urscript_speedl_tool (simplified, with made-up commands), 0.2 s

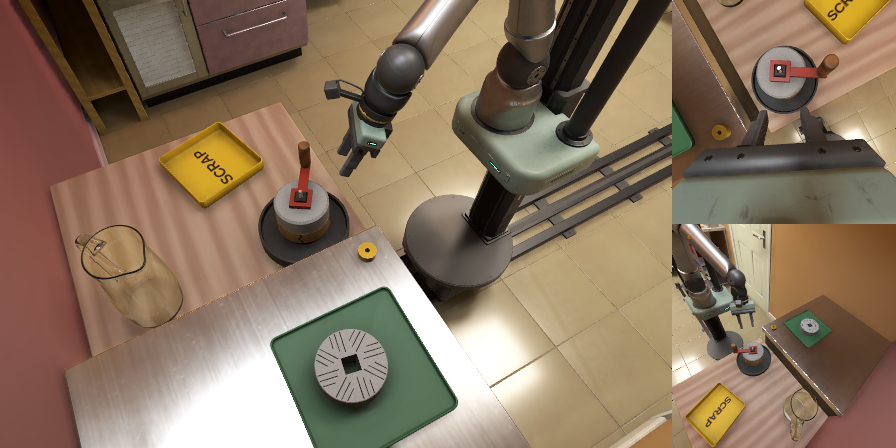R 15 702 597, -39 92 -7, -7 5 100, 46. Base. Camera 944, 0 84 54, 100 0 0

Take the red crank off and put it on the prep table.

speedl(in_tool([0.060, 0.169, 0.031, 0.15, 0.48, -0.44]), a=5)
rq_move(149)
set_base([0.000, 0.000, 0.00])
